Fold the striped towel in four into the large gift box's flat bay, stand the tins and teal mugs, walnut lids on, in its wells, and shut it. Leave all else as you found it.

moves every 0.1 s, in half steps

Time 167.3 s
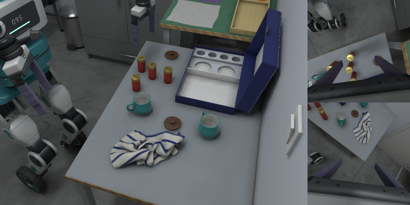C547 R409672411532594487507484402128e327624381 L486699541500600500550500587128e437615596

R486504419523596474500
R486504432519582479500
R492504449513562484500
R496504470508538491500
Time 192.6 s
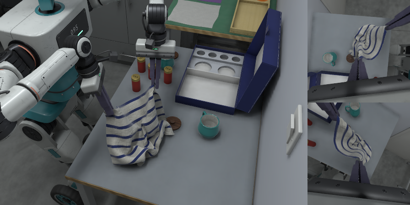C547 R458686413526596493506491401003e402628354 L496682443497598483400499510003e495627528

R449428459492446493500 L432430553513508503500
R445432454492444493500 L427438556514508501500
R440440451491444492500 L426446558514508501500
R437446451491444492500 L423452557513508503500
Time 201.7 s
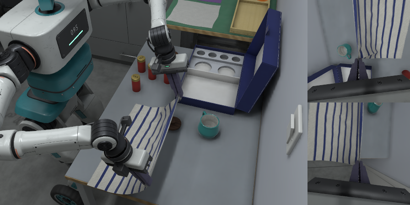C547 R492703357536593504586469460003e393643350 L522700446529596494407530523003e496633525

R480512501498504501500 L493516511500498500500
R462522510 L480532516498500501500
R445530519 L468548524496500501500
R435536525498504504500 L459556528496500501500
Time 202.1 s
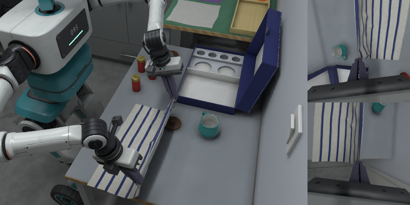C547 R483708361536593504586469459003e386644349 L516707449528596491407530522003e497635529

R429540527 L450556530496500501500
R426542524 L443550531e505512525
R425542522497502503500 L436544529500498503500e503508516
R427542521498502504500 L433538529
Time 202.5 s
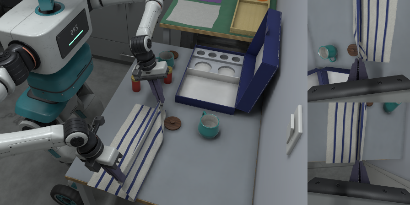C547 R468716367535594502586469459003e373648350 L502717454527596488407529521003e498638535

R430542518 L436538529
R431544517499502506500 L439538526
R437544515502502509500 L445540524
R445544514505500509500 L451542522
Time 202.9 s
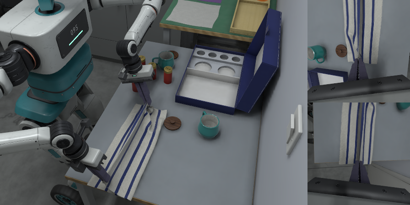C547 R455724371531595504587473459003e362650352 L489724459527596488407529521003e499641535

R449546513506500511500 L458544518
R452544511506500511500 L465546518
R459540507508500509500 L471540516
R467534506506500508500 L476534512502500499500
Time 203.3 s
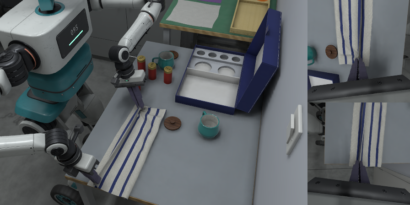C547 R446733375526596510589480459003e357650353 L482733462527596488407529521003e499646533

R478520502502502506500 L486520509
hold
R496504495
R498504494
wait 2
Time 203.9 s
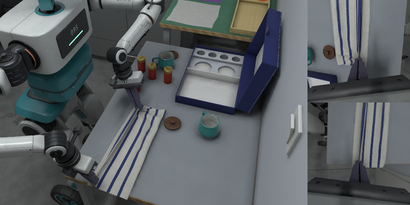C547 R444734375524596510589482459003e357650354 L480734462527596488407529521003e499648532

hold
R500500500500500500500 L500500500500500500500
hold
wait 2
R500500500500500500500 L500500500500500500500
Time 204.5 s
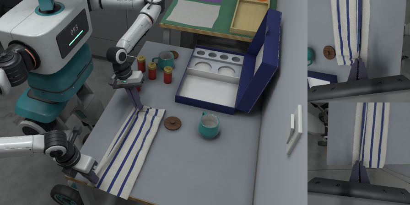C547 R444734376525596511589482459003e356650354 L480734462527595488407529521003e499648532

hold
hold
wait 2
R499502498500500500523 L501502502500500500523
hold
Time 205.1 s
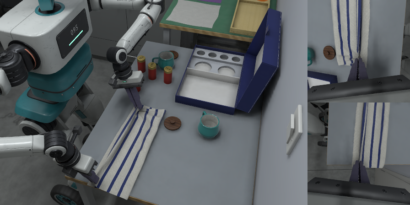C547 R444734376525596511589482459003e356650354 L480734462527595488407529521003e499648532

hold
hold
hold
hold
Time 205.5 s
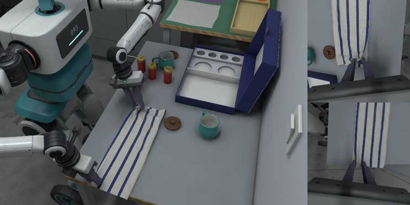C547 R444734375525596511589482459026e356650354 L480734462527596488407529521026e499648532

hold
hold
R499488498498502501500 L500490500502500499500
R498468494 L501474504503500500500
R499444498500504503500 L501452504
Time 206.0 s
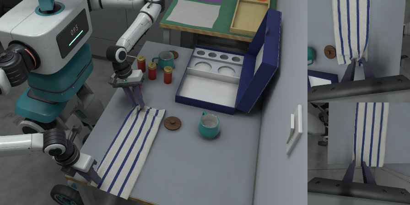C547 R444731375525596510589482458026e355650354 L480731462527596489407529522026e499646532

R502424506500504503500 L503432503
R517424527500514503518 L502420506500496500500
R538446562501530504500 L507414512498490501500
R553472591502544506500 L515418531495478504500
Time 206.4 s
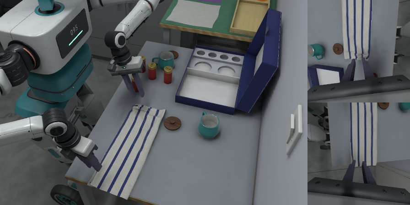C547 R448716381523597507584484448026e361649352 L481714464527596489406529518026e498637536

R560490603503550507500 L528426557489460506500
R561500607503554507500e665482490 L540438581485444510520e487476611
R563502609503554507500e674480511 L548450597482434512500e476488633
R563502609502554506500e674484534 L550458606482430512500e464502637
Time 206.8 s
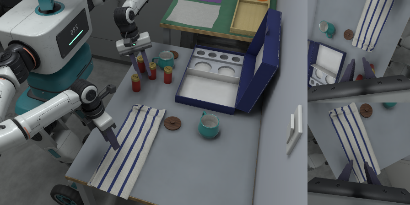C547 R461715404519598500558489420044e396646350 L489700480525596488405522478040e495632559

R562504612504554505500e668490554 L550462606482428512500e452510632
R562502612504554505500e653492571 L550462606482426512500e442514625
R561502610503554507500e639496585 L551462608480426514500e432516610
R561502610503554507500e622500597 L549462602482430512500e432516594
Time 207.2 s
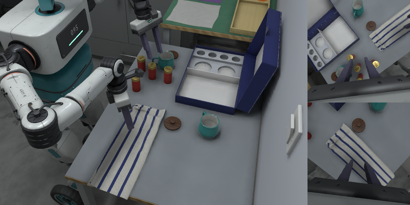C547 R475716428513599495522492403044e430644365 L500692503522597486430506429046e482635587

R562502612504554505500e606502605 L546464594484436513500e438516573
R560502609504552505500e589506606 L537472578488446510500
R557502605504550505500e574508610 L527480555492462506500
R548502590504542505500e552502592 L516488533495478504500
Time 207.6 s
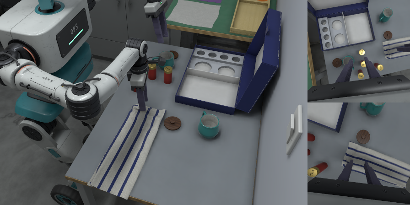C547 R488716452505600493483494402044e451645389 L508685520520597485464493407046e471638600

R535502565503530503500e533502569
R522498536502518499500
R509500514502508499500 L499500498502500499500
hold
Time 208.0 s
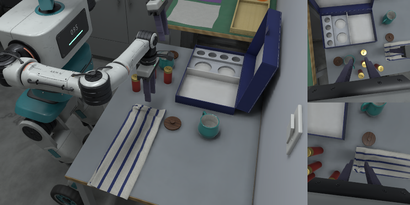C547 R493716461503600493467495406044e456645400 L509685522520597485468492406046e470638601

hold
hold
hold
hold
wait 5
